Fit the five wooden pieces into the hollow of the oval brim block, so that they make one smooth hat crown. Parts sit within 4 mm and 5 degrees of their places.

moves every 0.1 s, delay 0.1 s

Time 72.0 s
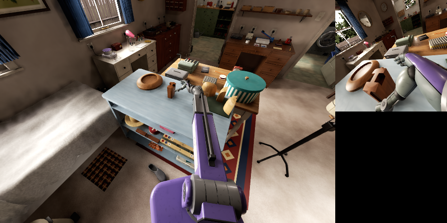C549 R520658457418546534539501592093t514478616i521616612m504617616r488617612l472612590e549635389 E488549

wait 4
Rt501500500i500499500
Rt501502502i500496503m500498501r500499501
Rt501506504i500492505m500494503r500496503l500498501
Rt499510506i500488507m500490506r500494504l500495504
Rt501510505i500491505m500490506r500491505l500492506
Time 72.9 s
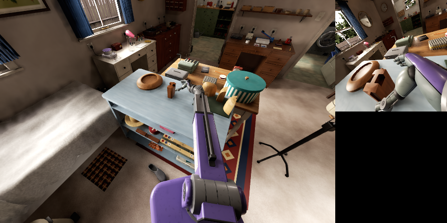C549 R520658457418546534539501592093t515482618i521610615m504613618r488615614l472611591e549635389 E488549

Rt503506502i500495502r500494504
Rr500494503
Rt501501500l500496503
Rt498500500
R510497495503498495500t498506500i500497501m500496500r500495501l500496503
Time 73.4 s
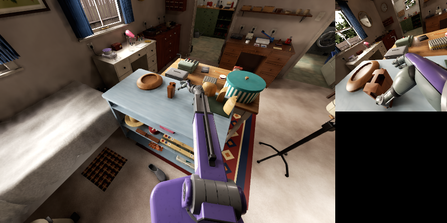C549 R520658457418546534539501592093t516490622i521603619m504605623r488605619l472602598e549635389 E488549

R525494488506494487500t499509500i500494502m500493500r500493500l500495503
R540492481509490479500t499511500i500491503m500490500r500490500l500493503
R548490476511488475500t499511500i500490502m500489500r500490500l500492504
R551490474512487473500t500506500i500490502m500489500r499489500l500493503
R551490474511487472500t500504500i500497501m500495500r499495500
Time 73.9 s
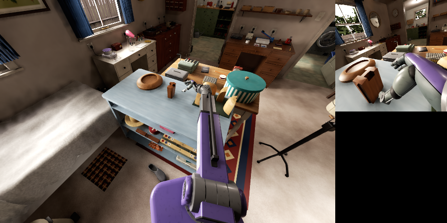C549 R537655449431565531522479595075t515503622i521593622m504593623r488593620l472593603e564629381 E488549

R550491475511487472500t500503500i500498501m500496500r500496500l500499501
R551491474511486472500i500497500l500499501
R550492474511486473500t500502500l500498501
R550491474511486473500t500503500i500497500m500498500
R551492473510485472500t501512499i500493501m500496500
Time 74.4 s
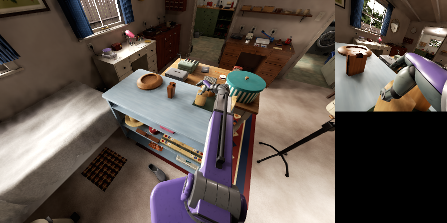C549 R564652436461586533484458589065t515507622i521587623m504587623r488588620l472589604e583621371 E488549

R551492473510485472500t500501500i500501500m499500500
R551493473510485473500t500497500i500502500m500501500
R551493473510484473500m500502500
R551493473510484472500
R552493473510483472500
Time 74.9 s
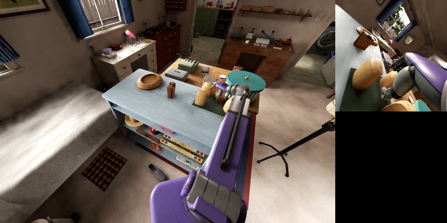C549 R591648422495590544441462571063t515509622i521587623m504587623r488588620l472589604e601614360 E488549

R552495473509484474500
R553496472509483473500
R546503476508485477500
R533514483505489483500
R520517490503494489500
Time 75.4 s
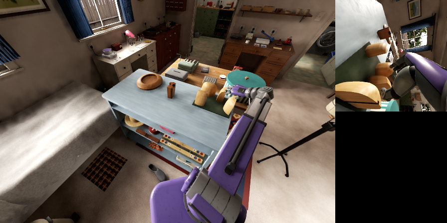C549 R617648410518578560412485546064t515508622i521587623m504587623r488588620l472589604e618613351 E488549

R509509496
R502502499
hold
hold
hold
hold
